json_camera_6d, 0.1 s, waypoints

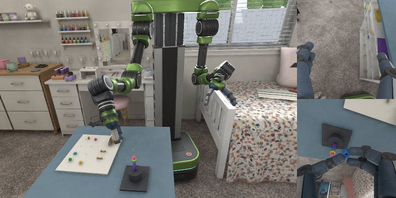R -120 172 712, 22 87 44, -24 -39 89, 3, tips 0 -11 129, 12 12 131, -12 7 130. L 392 21 946, -1 90 -44, -100 1 5, 126, tips 0 75 145, 12 -74 147, -12 -74 147. Camera 1333, -3 -91 -40
{"right": {"position": [-0.120, 0.172, 0.712], "rotation": [-0.945, 0.301, -0.126, -0.244, -0.393, 0.887], "gripper": 0.003, "thumb": [0.000, -0.011, 0.129], "index": [0.012, 0.012, 0.131], "middle": [-0.012, 0.007, 0.130]}, "left": {"position": [0.392, 0.021, 0.946], "rotation": [-0.051, -0.441, -0.896, -0.999, 0.013, 0.051], "gripper": 0.126, "thumb": [0.000, 0.075, 0.145], "index": [0.012, -0.074, 0.147], "middle": [-0.012, -0.074, 0.147]}}

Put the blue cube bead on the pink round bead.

{"right": {"position": [-0.052, 0.180, 0.681], "rotation": [-0.973, 0.181, -0.144, -0.204, -0.378, 0.903], "gripper": 0.001, "thumb": [0.000, -0.010, 0.128], "index": [0.012, 0.009, 0.130], "middle": [-0.012, 0.007, 0.130]}, "left": {"position": [0.393, 0.021, 0.946], "rotation": [-0.059, -0.443, -0.895, -0.998, 0.008, 0.062], "gripper": 0.126, "thumb": [0.000, 0.075, 0.145], "index": [0.012, -0.074, 0.147], "middle": [-0.012, -0.074, 0.147]}}
